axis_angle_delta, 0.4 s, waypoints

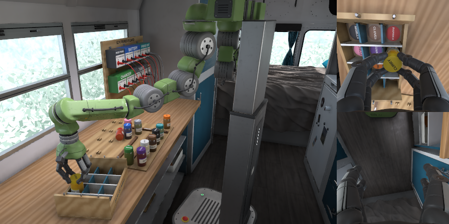R 151 -593 170, 0 0 -100, 100 2 0, 126, tips 18 -74 147, 18 74 147, -18 74 147, -18 -74 147. L 306 700 99, 1 0 -100, 89 46 0, 18, tips 19 16 147, 18 -18 146, -18 -17 146, -18 16 146. Base. Camera -350 1139 634, 48 -79 -37, -85 -52 0

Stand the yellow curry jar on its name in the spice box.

right position: 0.0 0.0 0.0; rotation: 0.92 0.40 0.03 0.1; ring: 0.0 0.0 0.0
left position: -0.1 0.0 -1.1; rotation: 0.88 -0.47 0.07 0.3; gripper: 0.4; thumb: -0.1 -1.8 -0.8; index: 0.1 2.6 -1.1; middle: 0.2 2.5 -1.1; ring: 0.1 -2.4 -1.2
base: 0.0 0.0 0.0
